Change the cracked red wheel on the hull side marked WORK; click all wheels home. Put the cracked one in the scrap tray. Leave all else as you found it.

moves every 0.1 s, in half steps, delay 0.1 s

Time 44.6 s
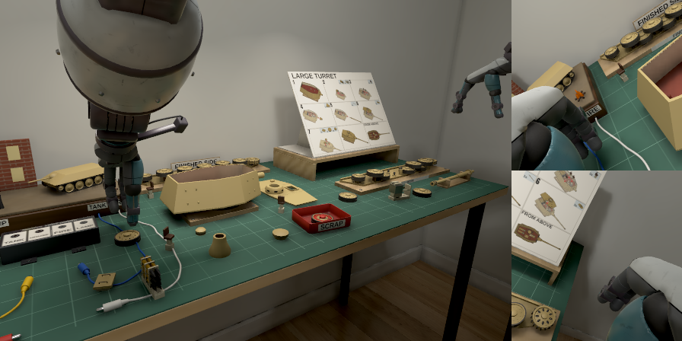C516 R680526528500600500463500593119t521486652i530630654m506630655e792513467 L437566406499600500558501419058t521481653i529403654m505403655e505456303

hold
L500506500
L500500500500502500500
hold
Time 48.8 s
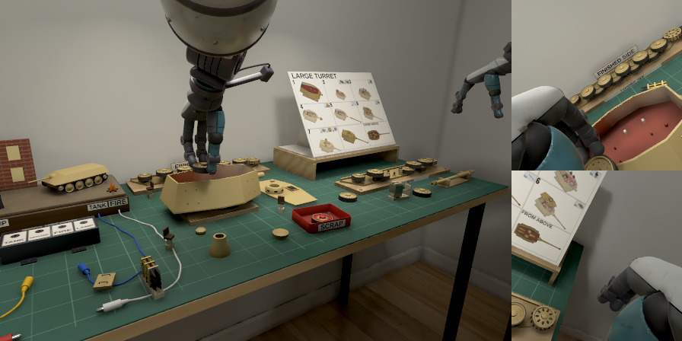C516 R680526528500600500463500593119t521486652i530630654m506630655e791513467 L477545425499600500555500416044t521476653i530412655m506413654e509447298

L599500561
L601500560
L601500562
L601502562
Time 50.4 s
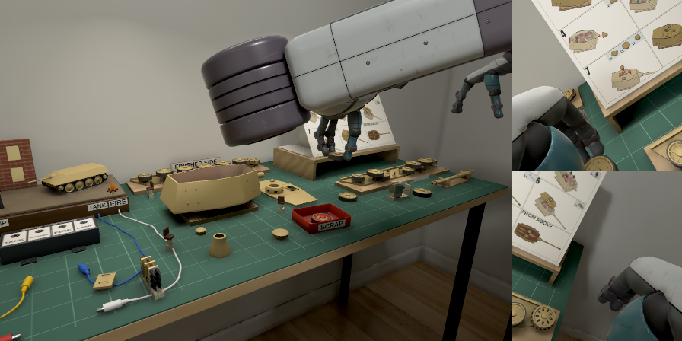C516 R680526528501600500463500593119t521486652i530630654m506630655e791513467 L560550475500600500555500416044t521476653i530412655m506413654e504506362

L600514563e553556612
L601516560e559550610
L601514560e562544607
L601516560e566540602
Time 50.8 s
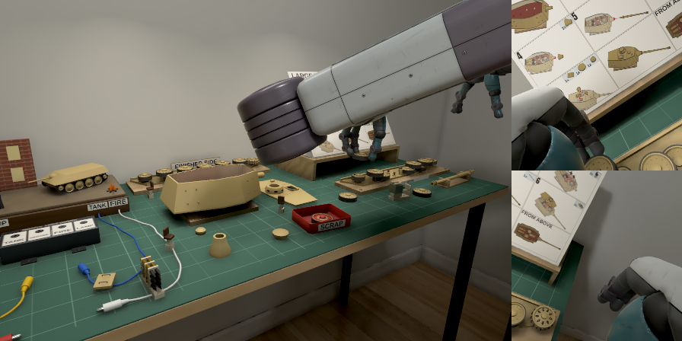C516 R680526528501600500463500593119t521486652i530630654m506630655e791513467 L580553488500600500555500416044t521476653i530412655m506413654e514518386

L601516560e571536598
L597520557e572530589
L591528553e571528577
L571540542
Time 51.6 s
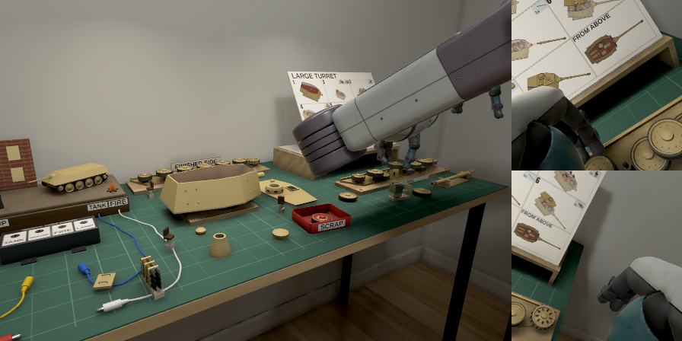C516 R681526528500600500463500593119t521486652i530630654m506630655e791513467 L612566506500600500555500416044t521476653i530412655m506413654e538531413

L499508498
hold
hold
L499502503
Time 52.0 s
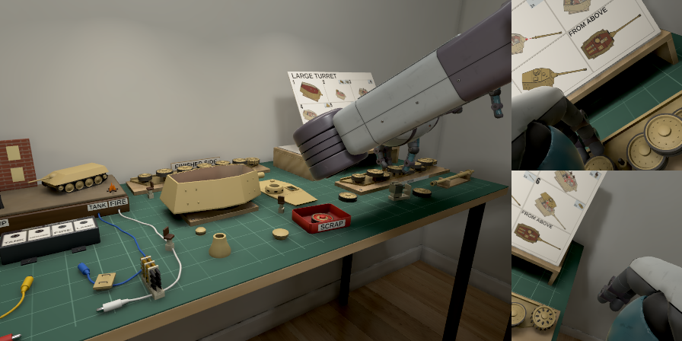C516 R680526528500600500463500593119t521486652i530630654m506630655e791513467 L612568506500600500555500416044t521476653i530412655m506413654e538532412

L499506503
L501508502
L501508502
L500508500
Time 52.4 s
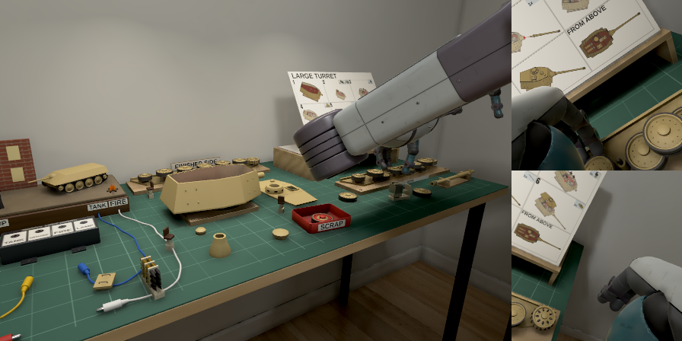C516 R680526528500600500463500593119t521486652i530630654m506630655e791513467 L612569507500600500555500416044t521476653i530412655m506413654e539532412

L500510500
hold
hold
hold
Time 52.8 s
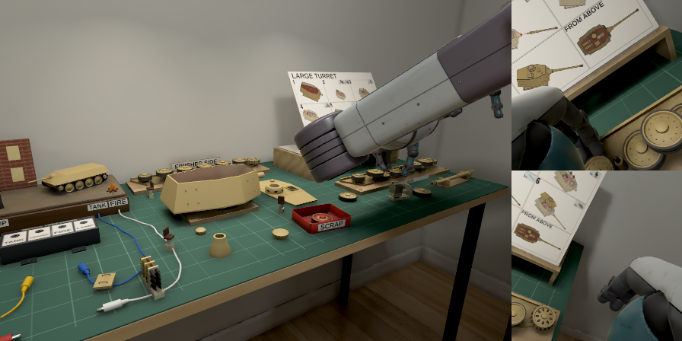C516 R680526528500600500463500593119t521486652i530630654m506630655e791513467 L612571507500600500555500416044t521476653i530412655m506413654e539533412

L500500500t501495500m500502500
Lt500498500i500501500m500501500
L500502500t500501500i500499500m500499500
Le496494502
L500500500t500501500i500499500m500499500
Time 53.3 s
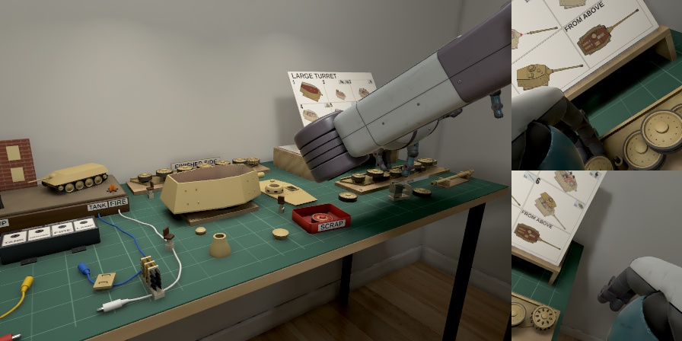C516 R680526528500600500463500593119t521486652i530630654m506630655e791513467 L612571507500600500555500416046t521478653i530411655m506412655e539533412

L500496500t500501500i500499500m500499500
L500486500t500503500i500497500m500497500
L498476501t500504500i500496500m500496500
L491476510t500502500i500495500m500494500
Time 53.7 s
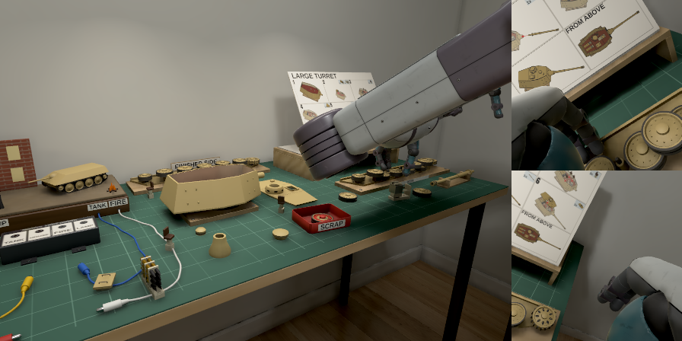C516 R680526528500600500463500593119t521486652i530630654m506630655e791513467 L612569507500600500555500416050t521479653i530409655m506410655e538532412

L484486520t500499500m500496500
L476494531
L473500535
L481508527e495492504
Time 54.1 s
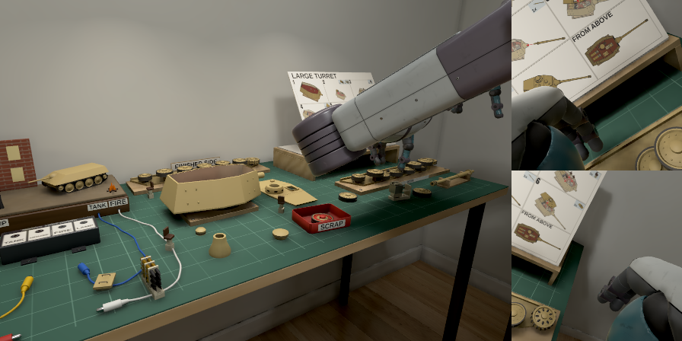C516 R680526528500600500463500593119t521486652i530630654m506630655e791513467 L608567512500600500555500416055t521480653i530405655m506405655e538530414

L491514515
L495522504
L498528501
L497536499t501497500
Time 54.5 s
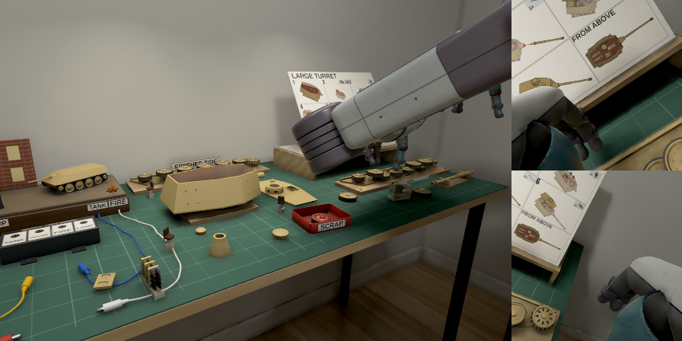C516 R681526528500600500463500593119t521486652i530630654m506630655e791513467 L606568514500600500555500416057t521481653i530405655m506405655e537529414

L498544501t501497500
L496544502
Lt502497501
hold
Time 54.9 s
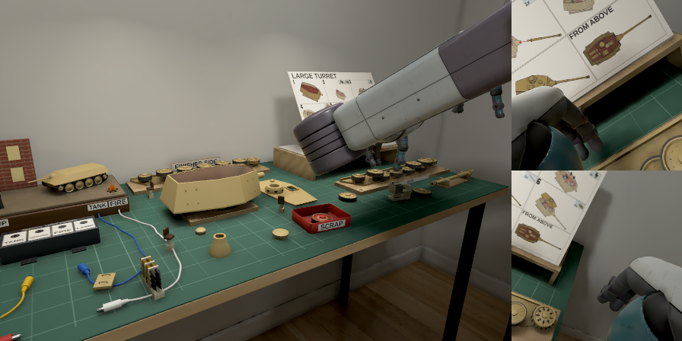C516 R681526527500600500463500593119t521486652i530630654m506630655e792513467 L607569514502600498555497416056t520481652i530405655m506405655e538530414

Lt503496502
L496538500t503498502i500498500m500498500
L496524500t504498502
L496510500t504498501
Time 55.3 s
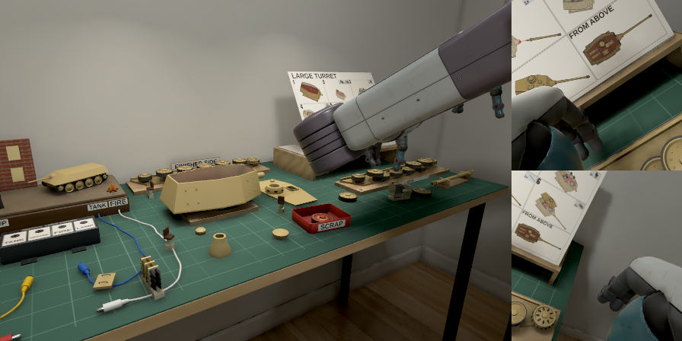C516 R681526527500600500463500593119t521486652i530630654m506630655e791513467 L607569514502600498555497416057t520481653i530404655m506404655e538530414

L498496501e493494499
L499482498
L500466496t502498500
L505456485t500499500
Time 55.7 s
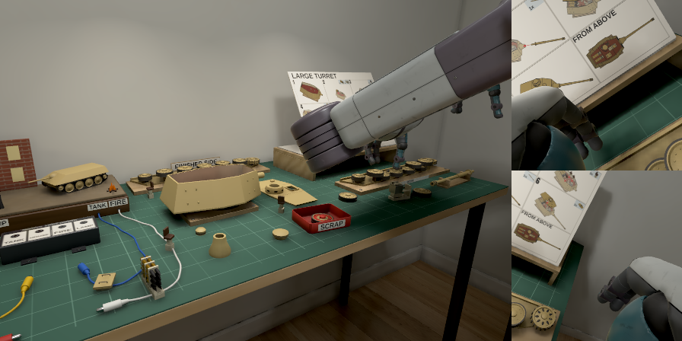C516 R680526528500600500463500593119t521486652i530630654m506630655e791513467 L606566514501600499555499416057t523480654i530403655m506403655e537529415

L518464454t499501500
L532478420t498502500e490504482
L542492398e492514475
L545498390e496520474
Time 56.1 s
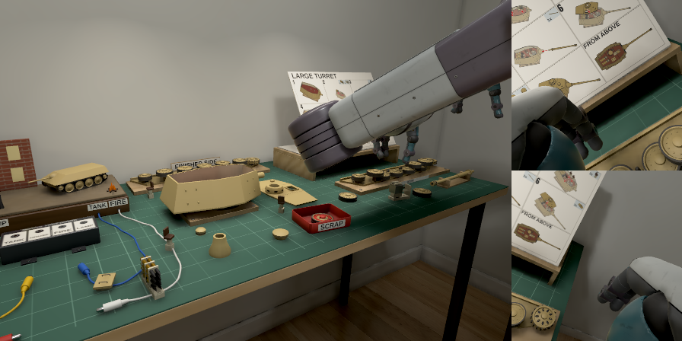C516 R680526528500600500463500593119t521486652i530630654m506630655e791513467 L610559503500600501555501416058t522481654i530403655m506403655e536528413

L545506388e502528473
L541512394e504528472
L533530417e506528474
L524544443
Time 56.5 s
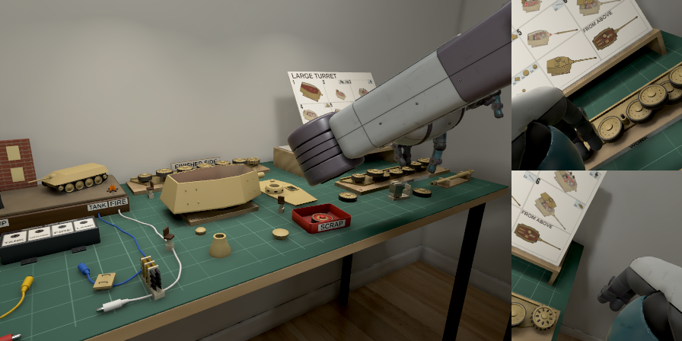C516 R680526528500600500463500593119t521486652i530630654m506630655e791513467 L619561481500600501555501416058t522481654i530403655m506403655e535533407

L512546471
L504536490
L500520500
hold
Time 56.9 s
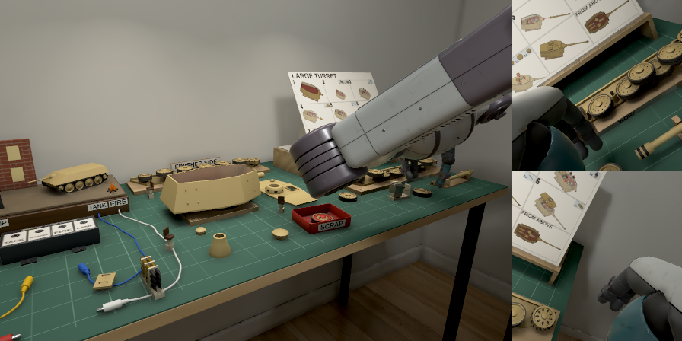C516 R680526528500600500463500593119t521486652i530630654m506630655e791513467 L621569476500600500555501416058t522481654i530403655m506403655e536538403

hold
hold
L498514501
L496528502
L498536501
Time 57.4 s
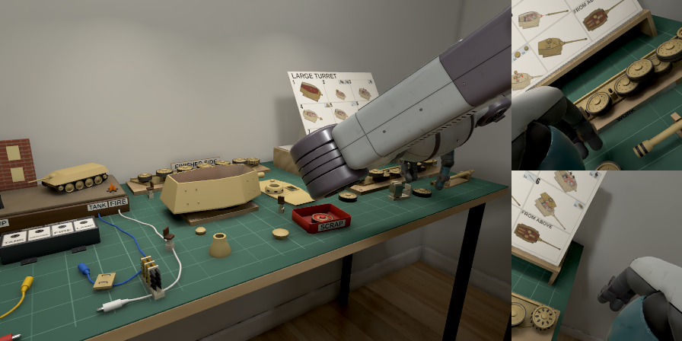C516 R680526528500600500463500593119t521486652i530630654m506630655e791513467 L621571476500600500555500416058t522481654i530403655m506403655e536538402

L500532500e496504491
L500524500
L498516501
L498508501
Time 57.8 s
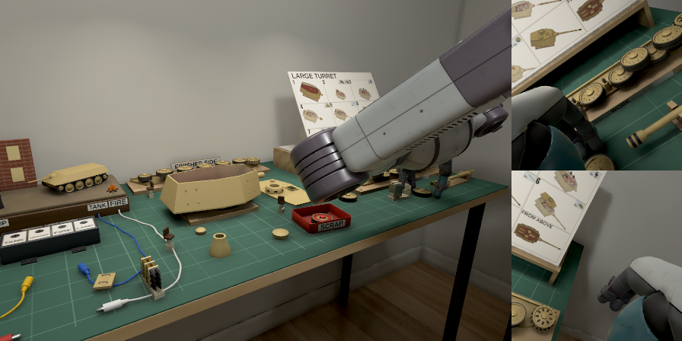C516 R680526528500600500463500593119t521486652i530630654m506630655e791513467 L621576476500600500555500416058t522481654i530403655m506403655e536540400

L500506500t500500499
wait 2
Lt500498500i500502500m500502500
L500506500t500494500i500506500m500506500
Lt500491500i500509500m500509500
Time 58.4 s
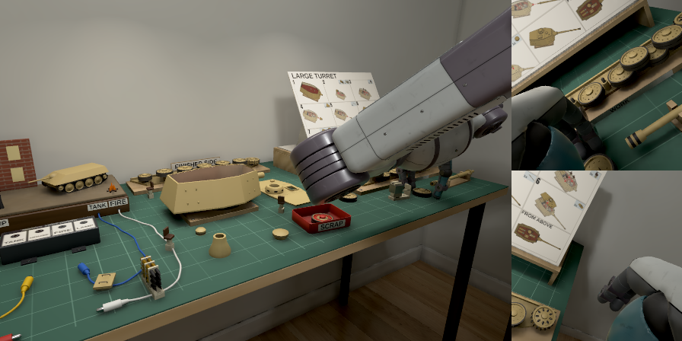C516 R680526528500600500463500593119t521486652i530630654m506630655e791513467 L621577476500600500555500416059t521482653i530403655m506403655e536540399

Lt500488500i500511500m500511500
Lt500488500i500506500m500505500
Lt500498500i500502500m500501500
Lt501497499i500502499m500501499
